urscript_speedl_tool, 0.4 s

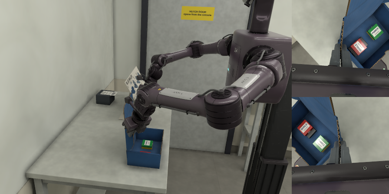R -13 548 1224, -37 85 -38, -65 6 76, 2. L -47 548 936, -27 85 45, 80 -6 60, 2. Base. Camera 742, 1 37 93, 100 -3 0

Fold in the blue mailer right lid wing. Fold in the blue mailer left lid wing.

speedl(in_tool([0.000, -0.048, 0.005, -0.56, 0.03, 0.72]), a=5) # right
rq_move(255) # right
speedl(in_tool([0.003, 0.047, 0.003, 0.55, 0.06, -0.74]), a=5) # left
rq_move(255) # left
set_base([0.000, 0.000, 0.000])
